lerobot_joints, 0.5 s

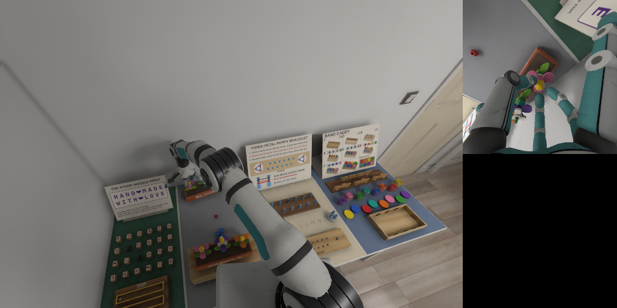R joints -33 71 54 0 55 33, 645 388 149, 0 0 -100, 100 1 0, 26, tips 0 -20 146, 112 -36 130, 12 17 146, -13 18 146, -107 -35 134. Torso joints 824. Base. Camera 24 186 1009, 69 -4 -73, -5 -100 0
{"j1.pos": -33.5, "j2.pos": 71.5, "j3.pos": 53.9, "j4.pos": -0.1, "j5.pos": 54.6, "j6.pos": 32.7, "grip.pos": 16, "thumb_x.pos": 0.0, "thumb_y.pos": -20.4, "thumb_z.pos": 146.1, "index_x.pos": 111.7, "index_y.pos": -36.1, "index_z.pos": 130.4, "middle_x.pos": 12.2, "middle_y.pos": 16.7, "middle_z.pos": 146.3, "ring_x.pos": -12.9, "ring_y.pos": 17.5, "ring_z.pos": 146.2, "little_x.pos": -107.0, "little_y.pos": -35.0, "little_z.pos": 134.3, "t1.pos": 824.0, "forward.pos": 0.0, "left.pos": 0.0, "turn_left.pos": 0.0}

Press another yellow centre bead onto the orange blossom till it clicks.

{"j1.pos": -32.4, "j2.pos": 64.1, "j3.pos": 64.4, "j4.pos": -0.1, "j5.pos": 51.3, "j6.pos": 31.6, "grip.pos": 17, "thumb_x.pos": 0.0, "thumb_y.pos": -21.3, "thumb_z.pos": 146.2, "index_x.pos": 112.1, "index_y.pos": -36.6, "index_z.pos": 129.4, "middle_x.pos": 12.4, "middle_y.pos": 17.2, "middle_z.pos": 146.4, "ring_x.pos": -13.3, "ring_y.pos": 18.4, "ring_z.pos": 146.0, "little_x.pos": -110.7, "little_y.pos": -36.4, "little_z.pos": 130.6, "t1.pos": 824.1, "forward.pos": 0.1, "left.pos": 0.0, "turn_left.pos": 0.0}
